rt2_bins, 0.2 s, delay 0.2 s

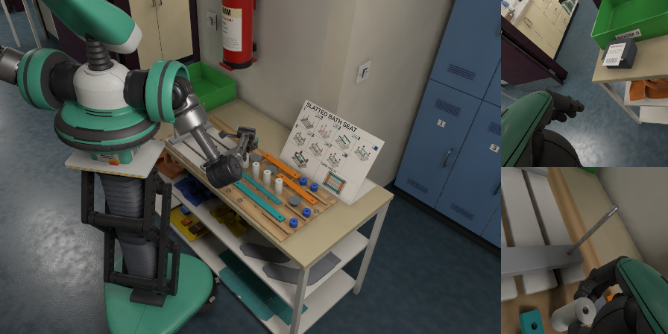R 376 -374 81, 0 -1 -100, 100 8 -1, 25, tips 15 25 124, 24 65 126, 6 65 125, -10 40 62, -21 39 56. L 329 378 331, 0 0 -100, -100 -1 0, 96, tips 15 12 123, 21 -106 124, 4 -106 125, -13 -107 122, -28 -104 102. Base. Camera -1022 -634 1220, 75 13 -65, 18 -98 2

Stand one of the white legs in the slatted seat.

0 128 128 131 128 128 128 229 128 128 128 128 128 128 128 128 128 128 128 127 128 128 127 128 128 128 128 128 128 0 128 128 128 128 128 128 128 128 128 128 128 128 128 128 128 128 128 128
